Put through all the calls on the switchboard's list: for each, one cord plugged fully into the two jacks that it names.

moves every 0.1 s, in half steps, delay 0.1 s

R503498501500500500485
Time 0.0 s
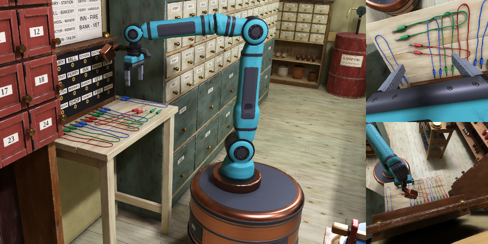C521 R445629698500600500460500408110

R500494489504500509500
R500486474510500524460
R496476450518500542474
R495464429527500560469
R492458415532500574500
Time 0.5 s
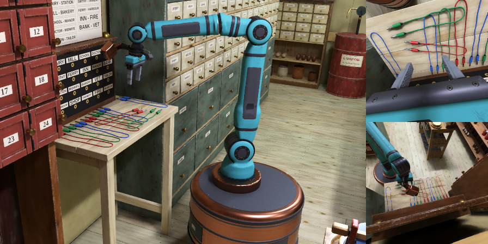C521 R445627694488599506460500408059

R490452408535500581472
R491450406535500582500
R492448405533498580487
R496452414529498572500
R497460429523498557500
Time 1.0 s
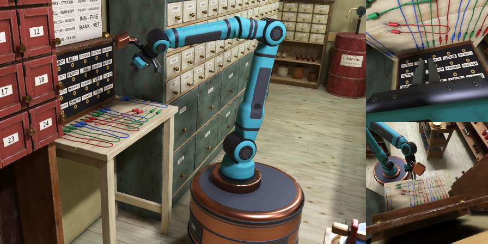C521 R443619677441576527459501409009

R499470449516498541500
R498480470510498525500
R502488484
R502494494501500507500
hold
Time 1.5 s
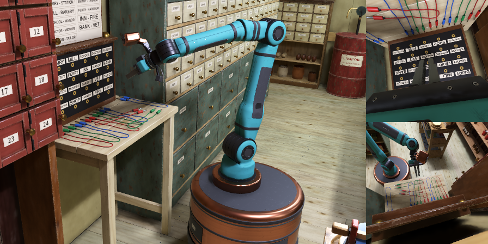C521 R442614669425558533460501408009

R502498501499500502500
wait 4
R504496500
hold
hold
R504496502
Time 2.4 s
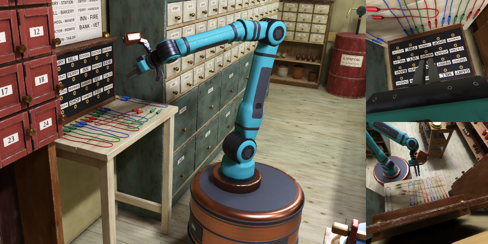C521 R442614669425557533460500408009

hold
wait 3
E491509
E467530
E433561
E398593
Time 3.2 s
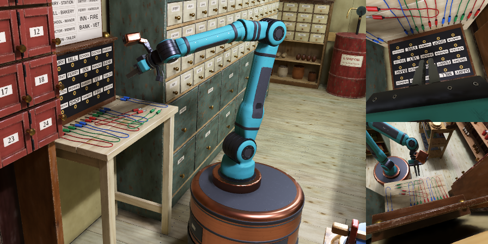C521 R443614669425557533460500408009

E371617
E359628
E363624
E383606
E417575
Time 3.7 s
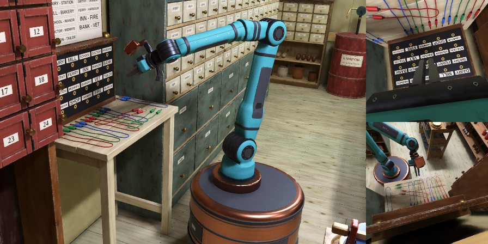C521 R443614669425557533460500408009

hold
hold
hold
hold
hold
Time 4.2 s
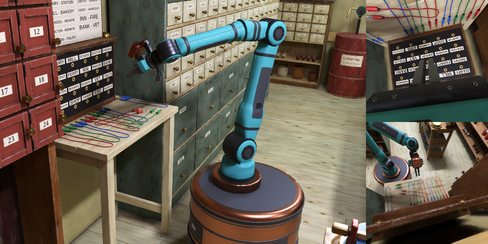C521 R443614669425557533460500408009

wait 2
R501514493500514500500
R501534487497528499506
R497562475497548497500
R496580466496564497500
R498592460496574498500
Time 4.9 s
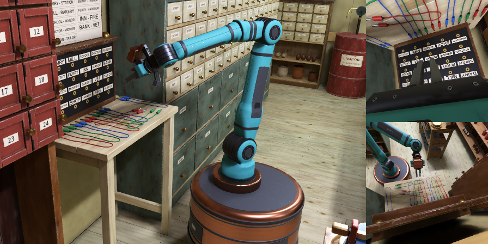C521 R442619667431558543447499415015

R499598457496580498500
R500602457496582495500
R503602456496582496504
R504606455495584496500
R503606455495582497500
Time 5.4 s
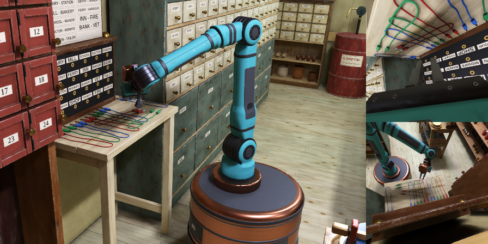C521 R442639659462561569412498453019

R504606462495574496500
R505602472496562494500
R506584483497546495500
R505562493498532498500
R502538496
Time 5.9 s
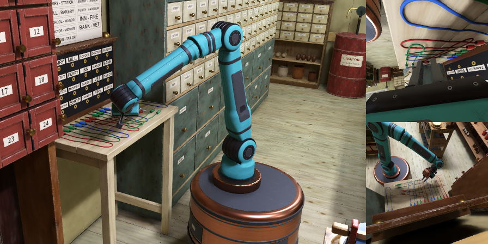C521 R442658652496564577400500495019

R502522500500510500500
hold
hold
hold
R502498500
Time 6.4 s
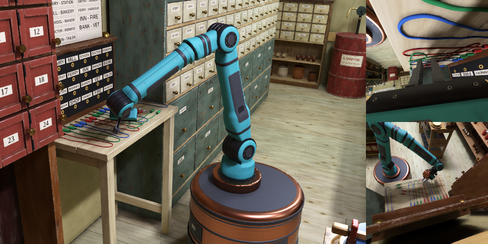C521 R442662652501564577400500501019

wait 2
R506508518
R508516534498500500497
R511528544
R508532538
R506528526
R502518514
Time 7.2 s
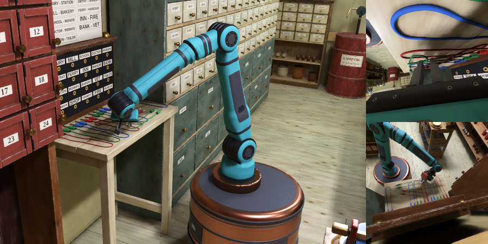C521 R443666657501564577400500501016

R502508508
R502502504
hold
R502498500500500500484
hold
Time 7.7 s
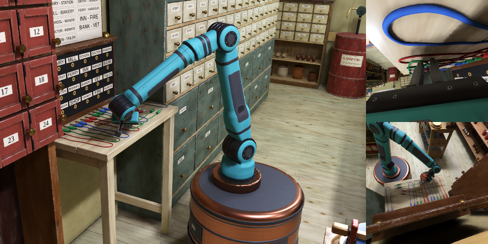C521 R443669659501564576400500501016

hold
hold
hold
hold
R502474502
R502446500500498502500
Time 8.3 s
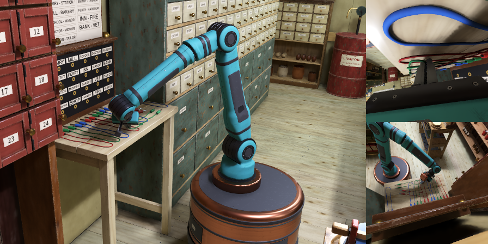C521 R443669659501564577400500501003

R502414500500496502500
R500394498500494502500
R496378494500492500500
R494368492500492500500
R492360490500492500500
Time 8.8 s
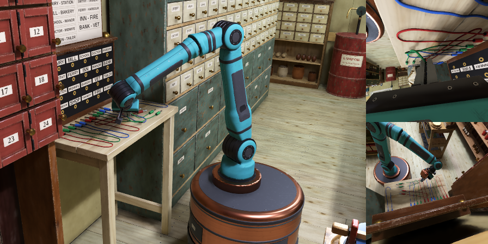C521 R443652658499565576400500498003

R492358488502492500500
R492356488502492500500
R493356488502490500500
R493356490500490500500
R495360492500490500500
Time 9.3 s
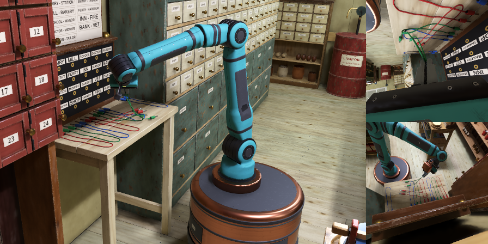C521 R441625656494564576400500492003

R503368506500492500500
R513384527502492502500
R530412562
R544440588
R553462606
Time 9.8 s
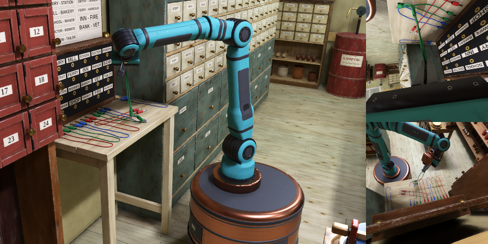C521 R442603660490564576401500487003

R556472610500500500500
R555474604
R548468593
R535448567
R523426539
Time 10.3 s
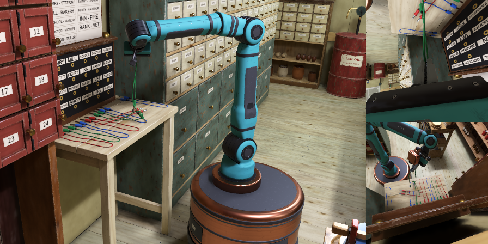C521 R452596681490565576401500487003

R512410518
R505402507
R503408504
R504420503
R504442501
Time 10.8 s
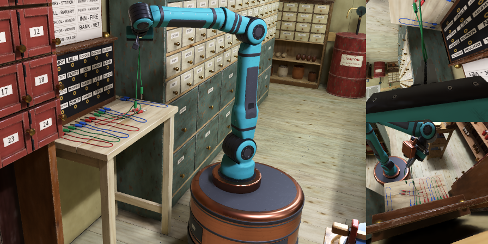C521 R453581683490565576401500487003

R504462501
hold
hold
hold
hold
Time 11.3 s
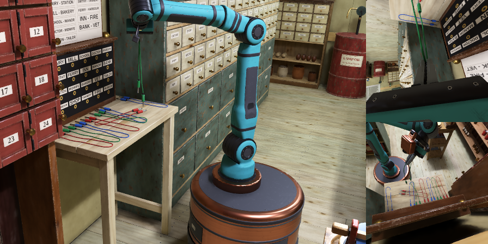C521 R453575683490564576401500487003

hold
hold
hold
hold
hold
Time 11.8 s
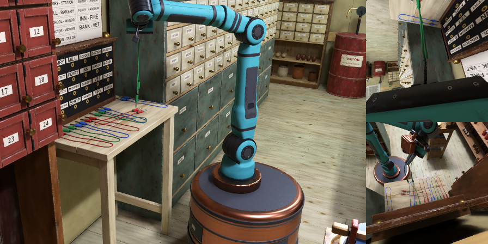C521 R453575683490564576401500487003

hold
hold
hold
hold
hold
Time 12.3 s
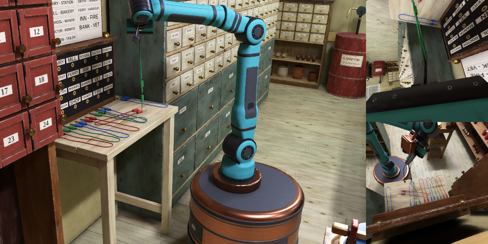C521 R453575683490564576401500487003

hold
R499498510
R496498518500502500500
R490498531
R485496540500504500500
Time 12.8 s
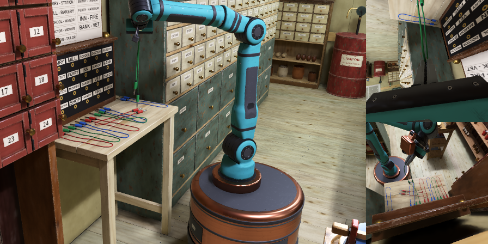C521 R453575684490564576401500487003

R479496554500504500500
R474496565500506500500
R467498579500506500500
R462498588502508502500
R456496602502508502500
